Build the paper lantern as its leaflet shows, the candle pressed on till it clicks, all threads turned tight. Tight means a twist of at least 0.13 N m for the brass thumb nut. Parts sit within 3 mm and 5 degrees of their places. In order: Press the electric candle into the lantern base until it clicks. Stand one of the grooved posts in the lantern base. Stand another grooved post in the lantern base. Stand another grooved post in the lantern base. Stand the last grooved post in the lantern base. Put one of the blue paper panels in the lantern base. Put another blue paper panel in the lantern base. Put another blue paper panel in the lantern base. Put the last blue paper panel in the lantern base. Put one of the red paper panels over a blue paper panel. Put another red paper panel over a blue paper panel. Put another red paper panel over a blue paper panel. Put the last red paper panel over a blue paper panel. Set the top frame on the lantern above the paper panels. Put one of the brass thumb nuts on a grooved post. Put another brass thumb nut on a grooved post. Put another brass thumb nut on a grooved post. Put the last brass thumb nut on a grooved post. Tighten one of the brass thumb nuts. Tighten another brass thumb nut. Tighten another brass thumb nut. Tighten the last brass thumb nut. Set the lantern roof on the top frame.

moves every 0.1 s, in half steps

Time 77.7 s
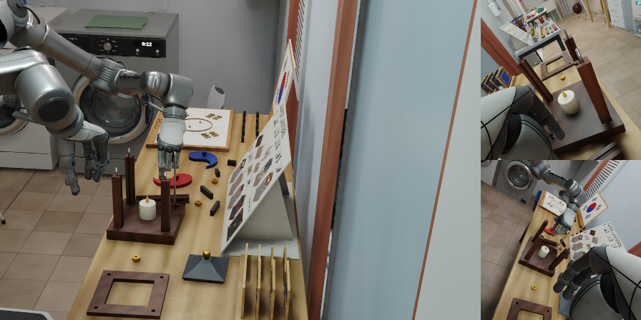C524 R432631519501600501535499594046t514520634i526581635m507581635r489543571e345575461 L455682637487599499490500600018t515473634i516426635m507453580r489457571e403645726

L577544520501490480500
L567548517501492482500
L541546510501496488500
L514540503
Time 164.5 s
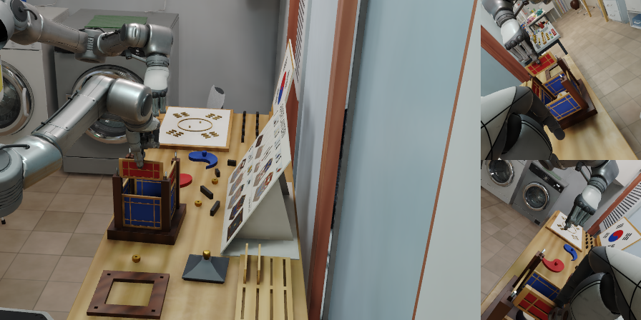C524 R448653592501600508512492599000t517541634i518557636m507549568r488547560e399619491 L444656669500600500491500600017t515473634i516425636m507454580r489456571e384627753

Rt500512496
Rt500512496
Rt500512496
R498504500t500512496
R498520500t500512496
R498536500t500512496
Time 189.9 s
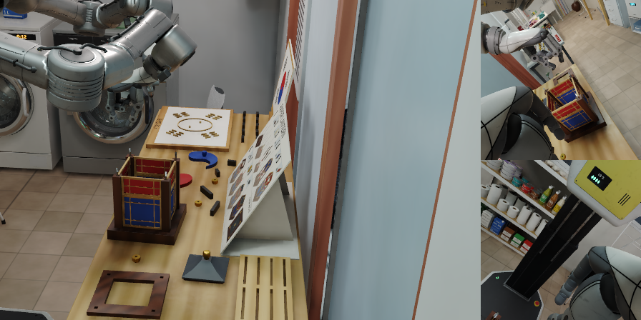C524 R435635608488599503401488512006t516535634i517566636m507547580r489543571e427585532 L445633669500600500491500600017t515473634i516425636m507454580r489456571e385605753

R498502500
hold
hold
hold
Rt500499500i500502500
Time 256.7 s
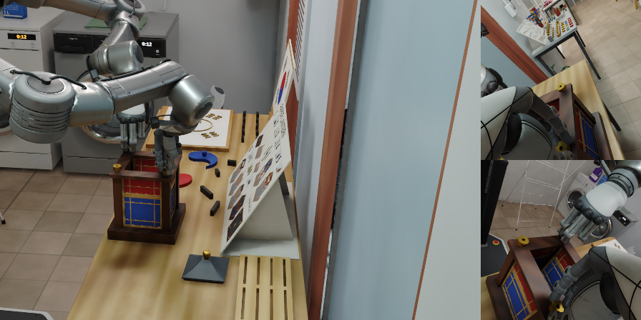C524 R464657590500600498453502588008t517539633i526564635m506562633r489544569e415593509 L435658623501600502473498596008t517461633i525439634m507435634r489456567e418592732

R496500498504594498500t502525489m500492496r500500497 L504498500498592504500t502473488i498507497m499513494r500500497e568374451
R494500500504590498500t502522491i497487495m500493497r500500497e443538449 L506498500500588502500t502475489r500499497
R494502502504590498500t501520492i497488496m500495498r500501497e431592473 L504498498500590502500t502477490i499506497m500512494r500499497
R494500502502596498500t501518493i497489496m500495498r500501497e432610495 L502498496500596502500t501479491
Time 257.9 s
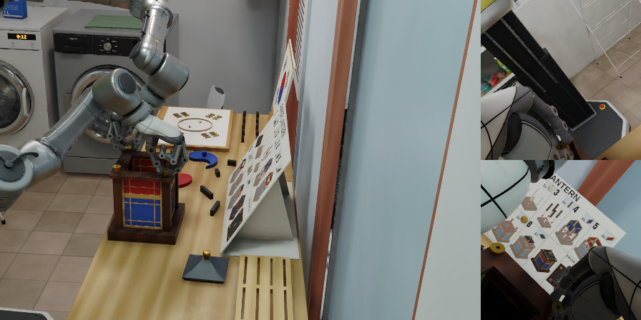C524 R463657590500600500599500512009t517538634i526564636m507563634r488546560e393630513 L436657623499600500600500492008t517460633i525438634m506434635r489454560e440576694

Rt500511497i498493498m500497499 L496498498t499489496i500503499m500508497
R498500502500496500500t500504499i499498499m500499499 L496498496t500496499i500501500m499503499
R498500500500494500500t500499500i500501500m500501500r500499500 L494498494500496498500t500499500i499500500m499500500
R498500500500490500500 L494498494500490498500t500500499i499499500
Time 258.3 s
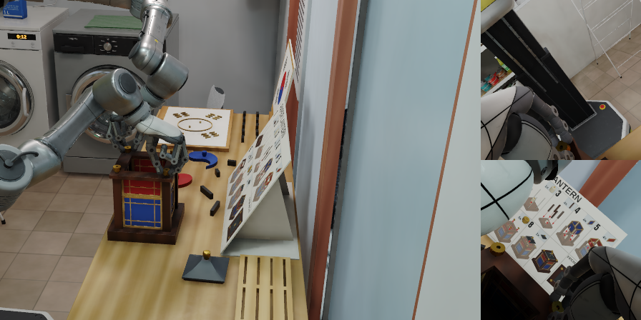C524 R463657590500600500599500515011t516537634i526565636m506563634r489547561e393629513 L436657622500600500600500493010t517461634i526437635m506433635r489454560e440576694

R498500500500482500500t500499500i500501500m500501500 L496498498500480500500t500500499m500500499
R498498500500462500500m500501500 L498496500500462500500t500501499i500499499m500500499
R498496500500442500500t500498500i500503500m500503500 L498494500500442500500t500502500i500498499m500498499
R498496500500416500500t499495500i500506500m500506500r500499503 L498496500500418498500t499503500i500497499m500497499e480492573
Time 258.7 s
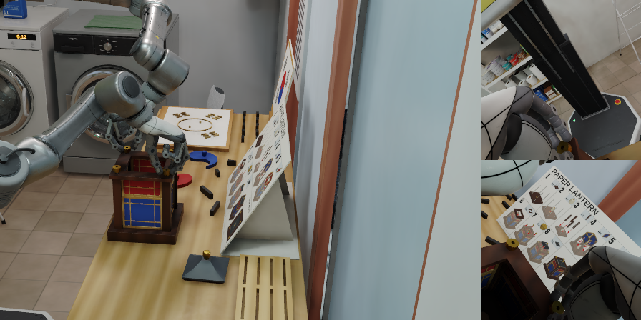C524 R463657590500600499594500535014t516536634i526566636m506565635r489546560e393624507 L436656622500600501599500515013t517462633i525435635m506431635r489454560e438576700

R498498498500396500500t499494499i500505499m500507500r500499506 L500500502498396498500
R500500496502390502500t499497500i500502500m500505501 L498502504498390498500i499499500m500499500e465482594
R502498498502392502500m500501501r500499506e551406485 L498504504498392498500m500501500
R502496498502402502500r501499505 L498502502496400498500
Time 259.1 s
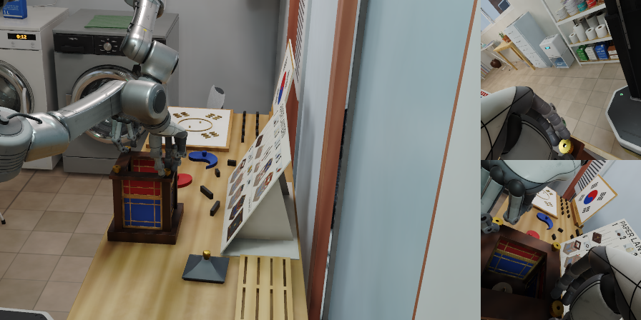C524 R463657590501600498533502594025t515530634i526571636m506572635r489545567e402603498 L436656622501600503552497585019t516465633i525430634m506429634r489454560e431572718

R500498500502410504500 L496500502496408500500e450550575
R500498500502408504500 L494500502496410498500i500503499
R500498502500402502500r500500501 L496502502496404496500
R500498502500398502500 L496502500498398496500i500503499
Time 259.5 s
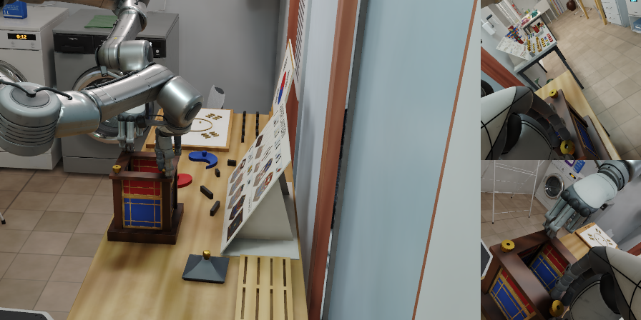C524 R463656590501600500463501593024t515531634i526570636m506571635r490544571e413596508 L435656622499600502484498599018t516465633i525432634m506430634r489454560e419588731

R498500502498392502500 L496504500498390496500i500502500
R498500502498388502500 L498504500500386496500
R498504502496386502500 L498506500500386496500
R498506502496396502500e545462598 L498508498502396496500
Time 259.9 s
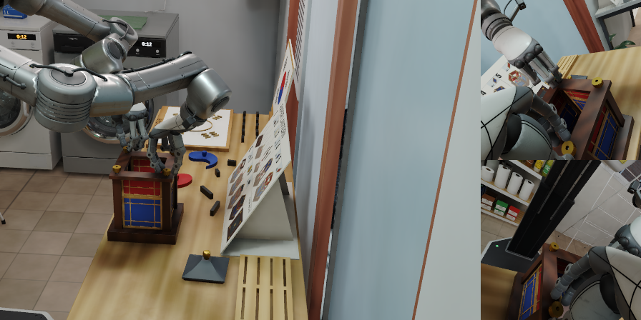C524 R463657590501600501406501535024t515531634i526570636m506571635r489544571e424592529 L435656622499600500416499554017t516465633i525434634m506430634r489454560e409617724

R498504500496438502500 L496506498502438496500
Lt500499500i500499500
L498502498504496498500t500498500
hold
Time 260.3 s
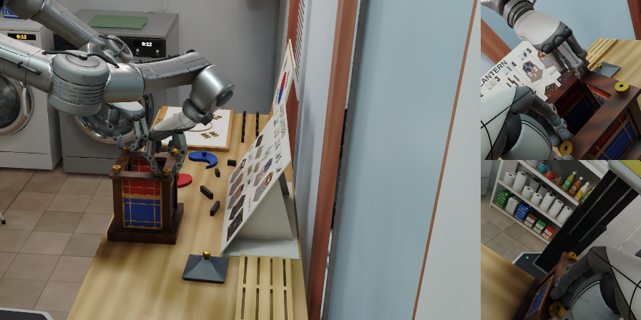C524 R463657590500600500400500508024t515531634i526570636m506571635r489544571e427589536 L435657622500600500404500529018t516466633i525433634m506430634r489454560e408625716

Li500501500
R498500500t500502500i500496500m500498500 Lt499503501i501497502m501500501r500503511
R498500502t501505500i500493500m500495500 L496502498500502500500i501500502m501503501
R500500502500504500500 L494504496500506500500i500502501
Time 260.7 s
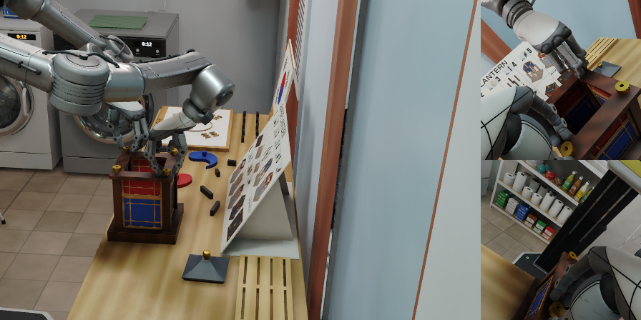C524 R463657591500600500400500509019t516533634i526567636m506569636r489544571e427588537 L435657622500600500404500529021t515468634i526431636m506431635r489457568e408625716

R500500500500510500500t501505500i500495500m500495500 L494502496500510500500i500506500m501505500r500500503
R498502500500518500500t500500499i499497499m500499500 L496500498500516500500i500505500m500505500
R498502500500536500500t500507498i499493498m500497499r500500499e493498472 L498502500500536500500t501493499i500503499m500502499
R498502498500558498500t501513496i498491497m500495497r500500497 L500502502500560500500t502479494i498508496m499507496r500499497
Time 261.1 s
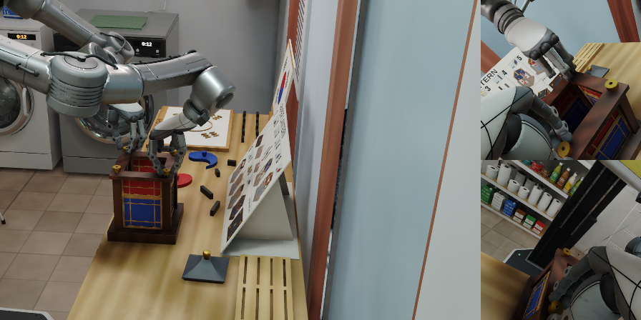C524 R464657591500600499402500520014t516535634i526565636m506565636r489544571e426589533 L434657621500600501408500539017t515469634i526436636m507435636r489457571e408622720

R498500498500586498500t501515496i498491497m500494497 L500502502500588500500t504468487i497514494m499513493r500500497e519406569
R496500498502606498500t501517494i498490496m500494497r500500497 L498500502500606502500t504467485i497516493m499514493r500500497
R496502498504614498500t501518493i498489496m500494497r500500497 L500498502498614502500t504467485i497518493m500514494r500500497
R496502498504612498500t501519493m500494497r500500497e443510401 L502498502496612504500t503468485r500500497
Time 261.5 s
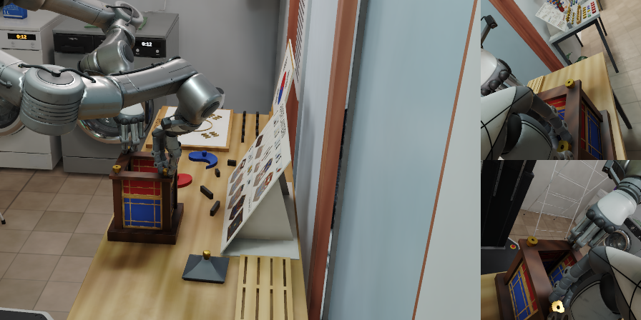C524 R464657590501600498437502577009t517538634i526563635m506563634r490544568e418591514 L434658622501600503455498589008t517461633i526437635m506438633r489456568e415598731

R496500498504600498500t502521492i497487496m500492497r500500497 L502498502496600504500t503470486r500500497
R496500498504590498500t502521492r500501497 L502498502498588502500t502472488i496515494m499512494r500499497
R496500500502586498500t501520492r500501497 L504500502500584500500t501478491i497512495m499509495r500499497e555414433
R494502502502586498500t501518493i497488495m499493497r500501497e442568467 L504500502502584500500t501481493i497511496m499508496r500499497e535482442
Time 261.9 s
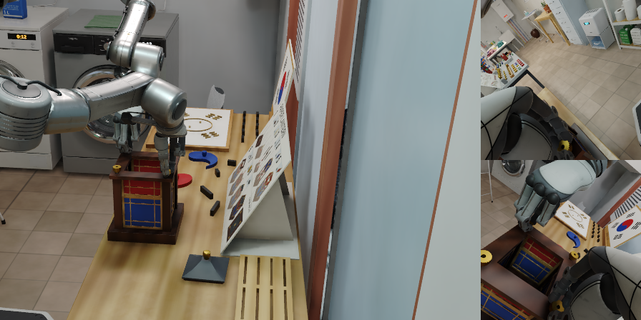C524 R463657590499600498514502599008t517539633i527562636m507563634r489545563e408592499 L435658622501600501535499594008t517461633i526437635m506438634r489455564e429572723

R496502502504588498500t501514495i497490496m499494497e433610489 L500498500502588502500t500484494i498511496m500507497r500499497
R496502502502598496500t500513496i497492497m500495498r499501498 L500498500502598504500t500484494i498512495
R496502502500608496500t500513496 L500498500502610502500t500484495i498512496r500499499
R496502502500614496500t500513496r500501499 L498498498502614502500t500483494r500499499
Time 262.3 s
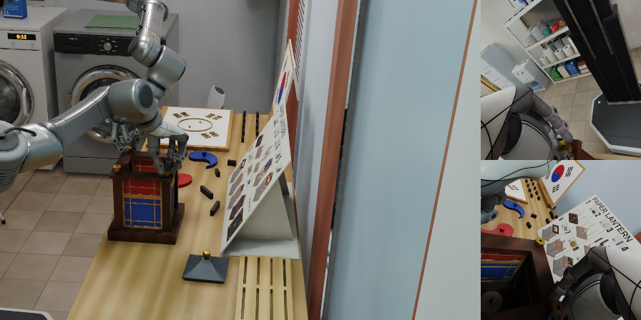C524 R463657590499600499570501572009t517538633i526563636m506563634r489546561e396614500 L436657622501600500583499556008t517462633i526437635m506437634r489454561e436576708

R498500502500614496500t500513496 L498500498502612502500t500482493m500508496
R498500502498576496500t500513496 L498498500502576502500t500482493m500507497
R498500500498530498500t500513496m500496498 L498498500502530500500t500483494i497510496
Rt500511497i499493498m500497499 Lt500483494
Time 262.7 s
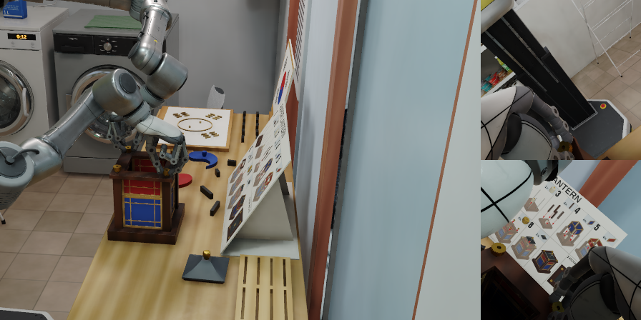C524 R463657590500600500599500514009t516538634i526562636m507563634r489546560e394627512 L436657622500600500600500493009t517462633i526438635m506438634r489454560e439578694

R498500500t500509497i499494498m500498499 Lt500483494
Rt500508498 Lt500483494
Rt499507498i498495498 Lt500483494
Rt500508498i498494498 Lt500483494
Rt500508497i499495498 L496498500t500483494
Rt500509497i499494498 Lt499483494m500506497
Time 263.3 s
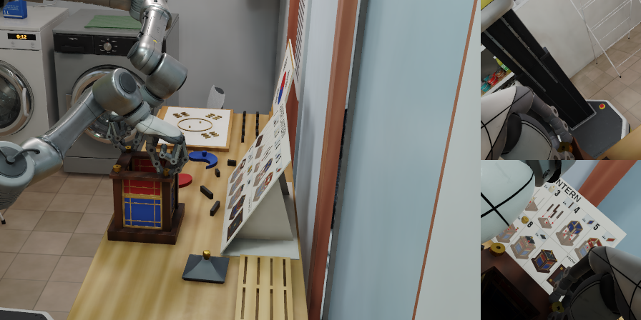C524 R463657590500600500599500513010t516537634i526563636m507563635r489546560e394627512 L436657622500600500600500492009t516463633i525437635m506438634r489454560e440577694

Rt500510497m500497499 L498498500t499483494
Rt500513496i498492497m500495498 Lt499483494
Rt500516495i498491497m500494498 Lt499483494
Rt500510497i498494498m500496498 Lt499490497i499506498m500504499
R498500498500498500500t500501500i500499500m500499500 L498498500500498500500t500498500i500501500m500501500
R498500498500494500500t500499500i500501500m500501500 L498498500500494500500t500501500i500499500m500499500e500492504
R498500498500488500500t500499500m500501500 L498498500500488500500e500492506
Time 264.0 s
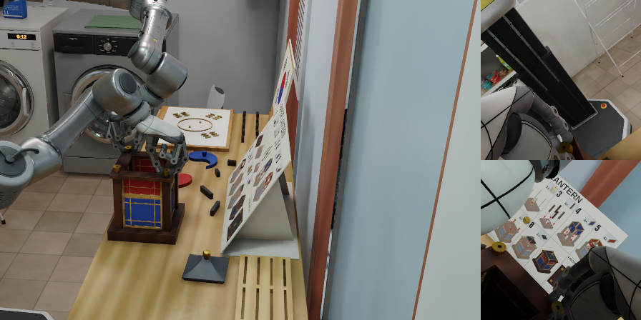C524 R463657590500600500599500516012t516536634i527564636m507564635r489546560e394627511 L436657622500600500600500496012t516464634i526436636m506436635r489454560e440577694

R498500498500476500500t500499500i500501500m500502500 L498498500500476500500t500500499i500499499m500499499
R498496498500456500500t500499500 L498496502500458500500t500501500
R498496500500434500500t499496500i499504500m500505500 L498496502500434500500t499504500i500496500m500496500
R498498500500410500500t499494500i499507499m500505500r500498504 L498498502500410498500i499496500m500496500e476490581
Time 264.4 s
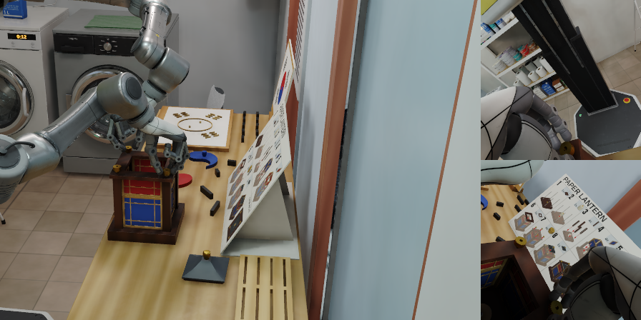C524 R463657590500600499584501554018t516534634i527567636m507568635r489546560e395620504 L436656622500600501594499535017t516467634i526433635m506434634r489454560e438576702

R498500498500394502500t499496500i499507498r500499506 L496500502500394498500t500502500i499496500
R498500498502390502500i499503499r500499506 L496502504498390500500t500501500m500498500r500502504
R500498498504394502500r500499506e552410497 L498502504496394498500t500501500m500498501r500501506e464482584
R502496498502404502500i500499501r500499505 L496502502496402498500r500501507e460504574
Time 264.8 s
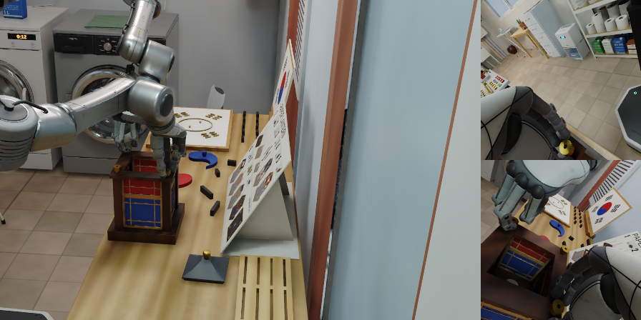C524 R463657590501600498519501598025t515530634i525572635m507571635r489544568e403599497 L436656622501600503539497592022t515468634i525430635m506430635r489455565e430573720

R500496500502410504500r500499504 L492500500496410500500r500501506e447564569
R500498502502408504500i500499500 L492500500496410498500r500501505e433610565
R500498504500402502500 L496502500498402496500
R498498504498396502500 L496502500498396496500
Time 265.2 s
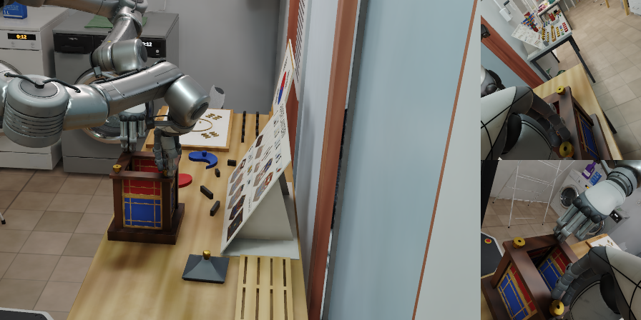C524 R464656590502600500450501587024t515530634i526571635m507571635r489543571e415593509 L435656622499600502469498595023t515469634i525430635m506430635r489456570e418592732

R498500502498390504500 L496502498498390496500r500500501
R498502502498386504500 L496504498500386496500
R498504502498384502500 L498506498500384496500
R498506502496406502500e534476588 L498506498500406496500
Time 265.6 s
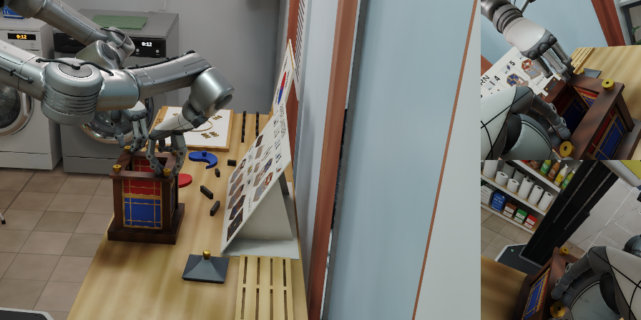C524 R464657590501600501404500529024t515530634i525571635m507571635r489543571e425591531 L435656622498600500412499548023t515469634i525430635m506430635r489456571e408620722

R498504502496454502500 L496504498502452496500
R498500500498488500500
hold
hold
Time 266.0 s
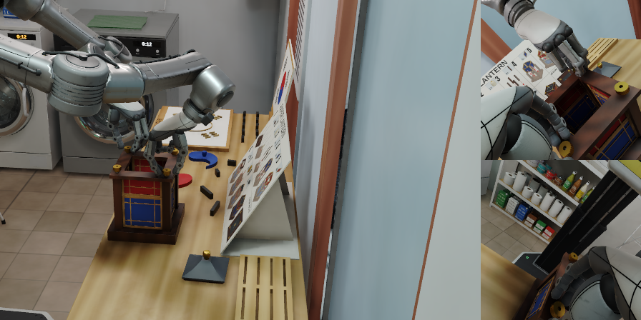C524 R464657590500600500400500508024t515530634i525571635m507571635r489543571e427589536 L435657622500600500404500529023t515469634i525430635m506430635r489456571e407626716

hold
hold
L498502498
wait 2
L498502500
hold
Rt500501500m500499500 Lm500501500
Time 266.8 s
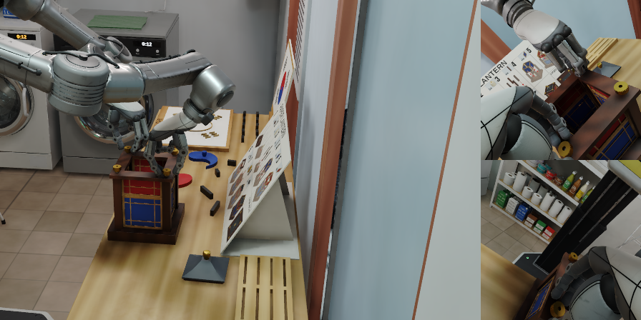C524 R464657590500600500400500509024t515530634i525571635m507571635r489543571e427589536 L435657622500600500404500529023t515469634i525430635m506430635r489456571e407626716

R498502502t501504500i500496500m500496500 L498502500500502500500t500497500i500503500m500504500
R498502504500502500500 L498502500500504500500m500505500
R498500504500508500500t501504500i500496500m500496500 L498500500500508500500i500503500m500505500
R496500502500514500500t501503500i500496500m500495500 L498500500500514500500t500497500i500503500m500504500
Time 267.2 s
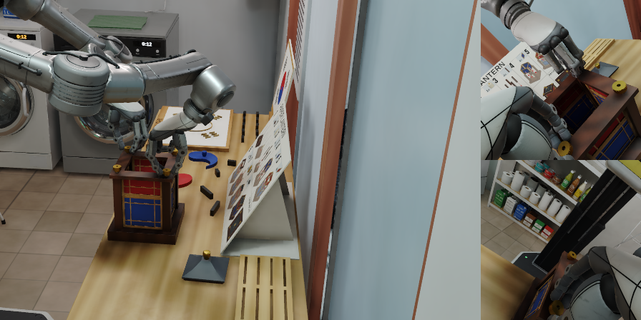C524 R464657591500600500401500511016t516534634i526567635m507567635r489543571e427589536 L435657622500600500405500532016t516466634i525433635m506435635r489456571e407625717

R496500498500532500500t501503500i500496500e495498476 L498502500500532500500i500503500e510464534
R498502498500556498500t500501500i500501500 L498502500500554500500t500500501i500503500
R498502498500582498500t501512496i499495498m500496497r500500499 L498502502500582500500t500496499i500501500m500502499
R496502496502602500500t503525490i498488495m499489494r500500497e459514406 L498502502500604502500t502481493i499508497m500509495r500500498
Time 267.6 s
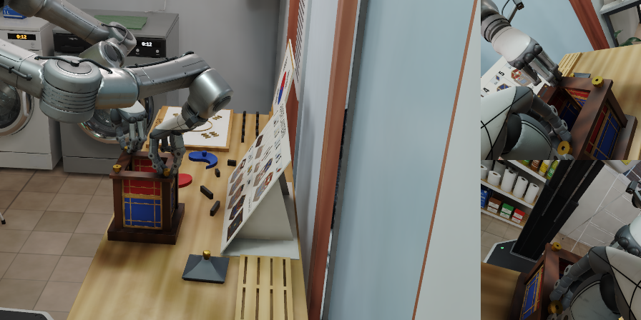C524 R464657591501600499413501550012t516536634i526565635m507563635r489543571e424590527 L435658622501600501426499567013t516465634i525435635m506437635r489456571e409614727

R496502496502612500500t503531486i497485494m499487493 L498500502498612502500t504468486i498514494m499515492r500500497
R494500496502614498500t503529488m499489495r500500497 L498498500498612502500t503470487i498515494r500500497
R494500498504606498500t503528488i497485495r500500497 L500496500498604502500t503471487m500514493r500500497
R494500498504594498500t503528488r500500497 L502498500498594504500t503472488m501513494r500500497
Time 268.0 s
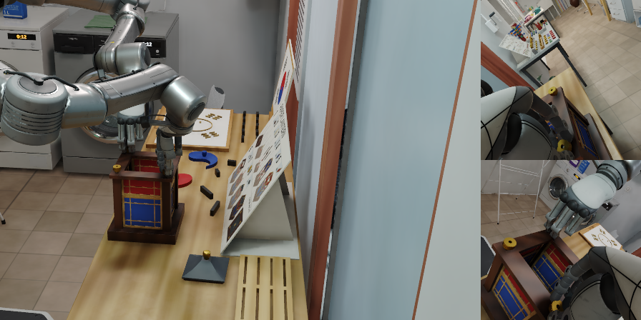C524 R464657590500600498479502598008t517539633i525564635m506561633r489544567e413592506 L435658622501600502500498600007t517461633i526437634m505440634r489456568e422585730

R494500498502590498500t502525489i498486495m500491496r500500497 L504498502498588504500t502475489i497513495m500511495r500500497
R492502502504588498500t501522491i498487495m500492497r500501497e440564465 L502498502500588502500t502477491i497512496m499511496r500500497e539474440
R494502502504590498500t501519492i498488495m500493497r500501497e431608487 L500498500500592502500t501481492i497511496m499510495r500499497
R494502502502600498500t501518493i498489496m500494497r500501497 L498498498500600502500t501483493m500509496r500499497
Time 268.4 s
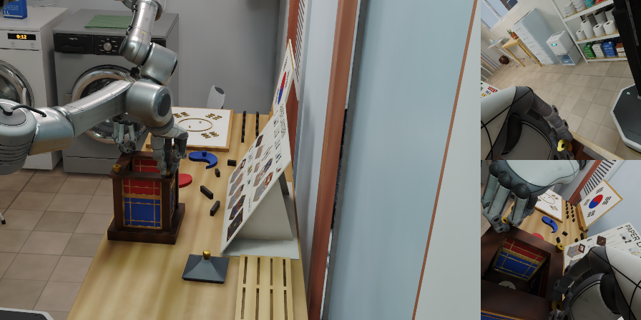C524 R463657590499600499545501589008t517539633i526564635m506561634r489544563e401604498 L436658623501600500563499578007t517461633i527436635m506439635r489456564e431575717

R494502504500610496500t500517494i498490497m501495498r500501498 L498498498502610502500t501485494i497510496m500508496r500499497
R496500504498614496500t500517494 L498498498502614502500t500486495r500499498
R498500504500612496500t500517494m500495498r500502499 L498498498502612502500t500485495i497509497
R498500504500576496500t500516494i498491497 L498498500502576500500t501484495r500499499
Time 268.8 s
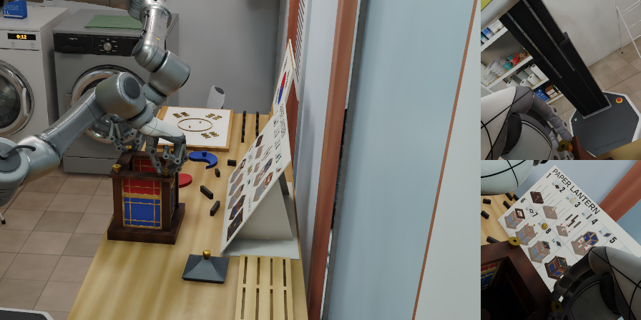C524 R463657590499600501596501526009t517538634i526564635m507561634r489546561e394625509 L436658622500600499600500505008t517462633i526436635m506439634r489454561e438578698

R496500502498532498500t500516494i498492497m500496498 L498498500504530500500t501483494i498510497e508492468
Rt500515495 Lt501483494
Rt499510497i498494498m500498499 Lt500484494
Rt499510497 Lt500485494i498510496
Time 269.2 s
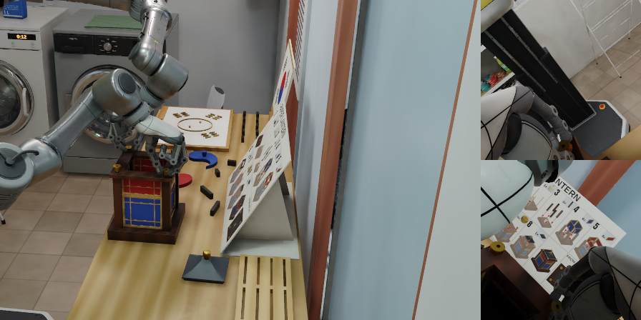C524 R463657590500600500599500512009t517538633i526564635m507562634r489547560e394628513 L436658622500600500600500492008t517462633i525436635m506439634r489454560e440578694

Rt499511497 Lt500485495m500507497
R498500502t499511496 Lt500485495
Rt499511496 L498496500t500484494
Rt499511496 Lt500484494
Rt499512496i499492497m500497499 Lt500484494
Rt499513496 L496496502t500484494
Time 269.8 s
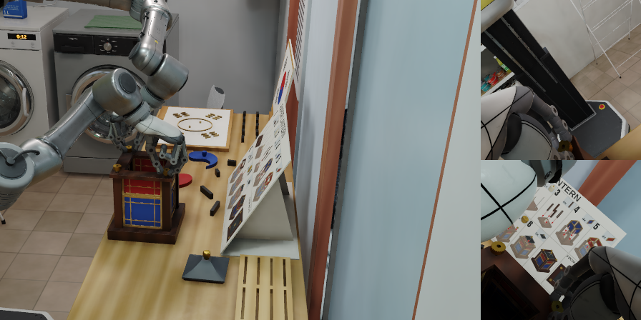C524 R463657590500600500599500513009t517538633i526564635m506562634r489547560e394628513 L436658622500600501600500492008t517462633i525436635m506439635r489454560e440578694

Rt499514495i498492497m500496498 Lt500484494
R498500502500498500500t499508497i499495498m500498499 Lt500490497i499506498m500505498
Rt500501500i500499500m500499500 L498496502500498500500t500498500i500501500m500501500
R498500502500494500500t500499500i500501500m500501500 L498496502500494500500t500501500i500499500m500499500
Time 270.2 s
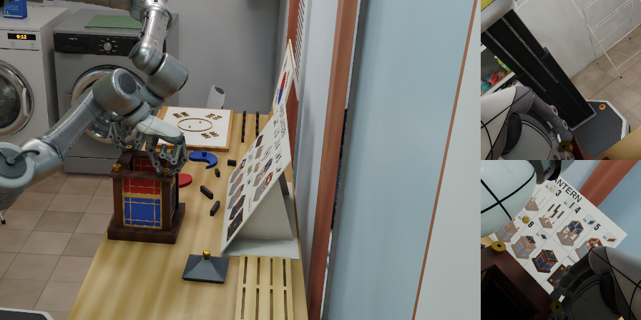C524 R463657590500600500599500514010t516537634i526564635m506562634r489547560e394628513 L436657622500600501600500493010t516463634i526435635m506439635r489454560e439578694

R498500502500488500500 L498496502500488500500
R498498502500476500500i500501500m500502500 L498498502500476500500t500500499i500499499m500499499
R498496500500456500500t500499500i500501500m500502500 L498498502500458498500t500501500i500499500
R498496500500434500500t499497500i500504500m500505500 L498496502500434498500t499504500i500496500m500496500e485494559
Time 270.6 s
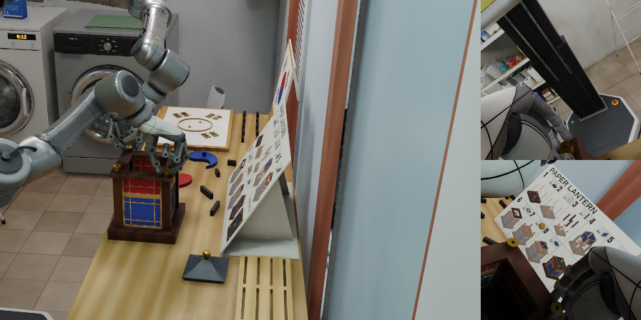C524 R463657591500600499594500533014t516535634i526566635m506564635r489547560e394624508 L436656623500600501599500512013t516464633i526433635m506436635r489454560e438577699

R498498500500410500500t499496500m500505500 L496498502498410500500i500495500
R498500498502394502500t500498500 L496502502498394500500t500502500i500497500m500497500e467490594
R500500498502390502500t500499500i500502500m500503500r500498505 L498502504498390498500t500501500m500496500r500502504
R502498496502396502500t500499500e552410495 L498502504498394498500t500501500m501497500r500501506
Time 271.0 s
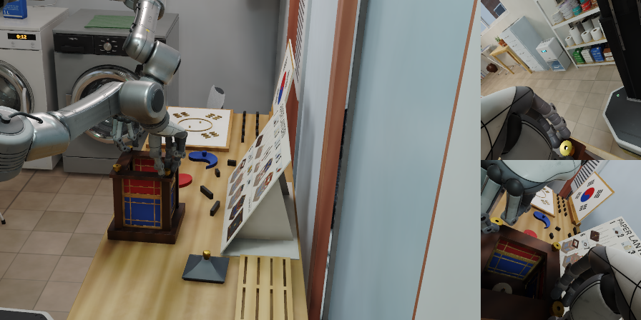C524 R463657591501600498537502593022t516532634i526570635m506570635r489545563e401605498 L436656623501600503555497583021t516468634i526429635m506431635r489455562e432574717

R502496496502402502500r500499506 L496502502496400498500m501497500r500501507e456512576
R500496500502406504500m500500501r500499506 L492500500496408498500r500501506e443568571
R500498502502404504500r500499505 L492500500496406498500t500501500r500501505e433610559
R500498502500400502500r500499504 L496502500496400498500e428630542
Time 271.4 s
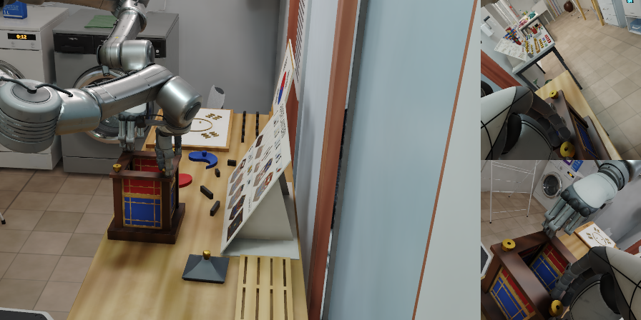C524 R463657590501600500465500594023t515531634i526571635m506570635r489544570e412594506 L436656623499600502486498599023t515469634i526429635m507429635r489456570e420586731

R498500502498396502500 L496504500498394496500
R498500502498390504500 L496502498498390496500
R498502500498386504500m501501500 L496504496498386496500
R498504500496386502500 L496508498500386496500e474620413
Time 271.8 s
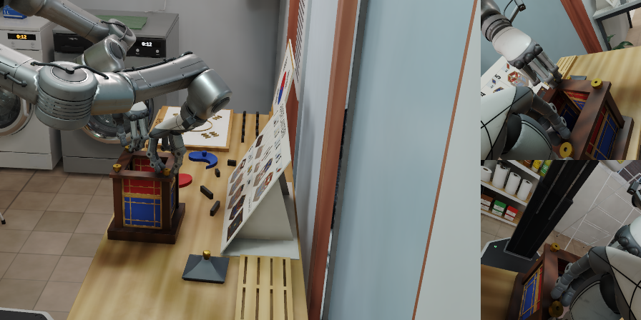C524 R464657591501600501407500536024t515531634i526571635m507571635r489544571e423592526 L436656623498600499417499555023t515469634i526429635m507429635r489456571e408615727

R498506500496412500500e532474581 L496506498502412496500e486586419
R498502502496458500500 L496502498502458496500
R496500500 L496502498504488498500
hold
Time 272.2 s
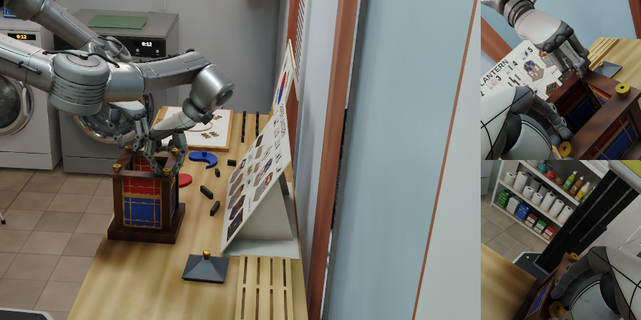C524 R463657591500600500400500508024t515531634i526571635m507571636r489544571e427588537 L435657623500600500404500528023t515469634i526429635m507429635r489456571e406626717

L498502498
hold
hold
R498502498 L498504498
hold
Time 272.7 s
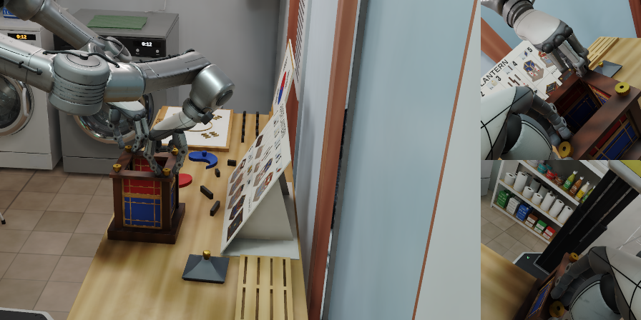C524 R463657591500600500400500508024t515531634i526571635m507571636r489544571e427588537 L435657623500600501404500528023t515469634i526429635m507429635r489456571e406626716

hold
hold
R498500502500502500500t500502501i500497501m500496500 L496502500500502500500t500498500i500502500m500503500
R498500502500504500500t501504501i500496501m500494500 L496502500498504500500t500497500i500504500m500504500
R498500502500508500500i500495500 L496500500498508500500m500504500
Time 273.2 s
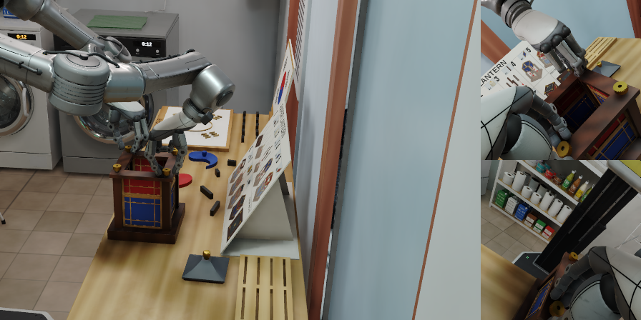C524 R464657591500600500400500510020t516533635i526569636m507568636r489544571e427589537 L435657623500600500405500530020t516467634i526431635m507432635r489456571e406626717

R496502500500516500500t501506500i499494500m500495500 L498500500500516500500t500498500i500504500m500504500
R496502498502534500500t501505499i499495499m499497499 L498502500500536500500t500498500i500504500m500504500
R498500498502556500500t501513496i499493498m499494498r500500497 L498502500500558500500i500504500m500504500e513442553
R498502498500584500500t502520493i498490496m499491496e470512427 L498500500500584500500t500498501m500499500
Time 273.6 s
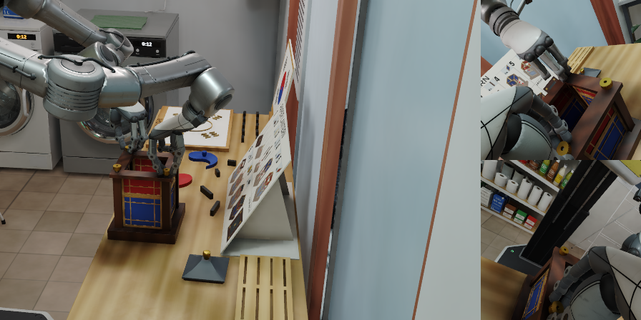C524 R463657591500600500404500529013t516536635i526564636m507564636r489544571e425590531 L435657623500600501413500549014t516465634i526435635m507435635r489456571e408619724

R498502498500604500500t501516494i499492497m500493497r500500497 L498500500500604502500t500500501
R496502496502614498500t501515495i498490497r500500497e447510392 L498500500498614502500t501488496i499506498m500507497r500500499
R496500496502614498500t501514495i498491497r500500497 L500500502496612502500t503474489i497512495m499514494r500500497
R496500496504604498500t501514495r500500497 L502498502496602502500t503471488i497512495m499515494
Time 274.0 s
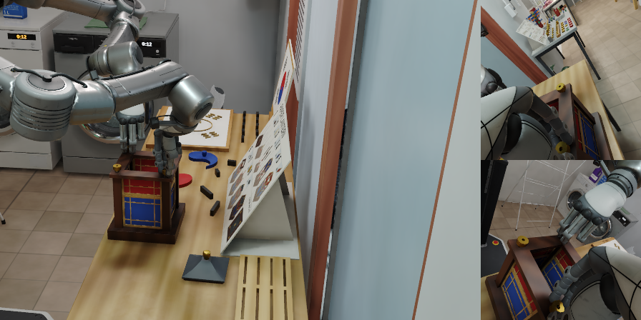C524 R463657591500600498463502593010t516538634i526564636m507563635r489544566e416592510 L435658623501600502484499599009t516463634i525440634m506436635r489456570e418592732

R496502496504592498500t501514496r500501497 L504498502498592502500t502478491i498507497m500512495r500500497
R494502498504590498500t501514496r500501497 L506498500500588502500t502477491i499508497m500513494r500500497e559408437
R494500500504590498500t501514496r500501497e436574467 L504498498500588502500t501478491i499507497r500500497
R494500502502590498500t500514496m500495498r500501497e430616493 L500496496500592502500t501479491r500500497
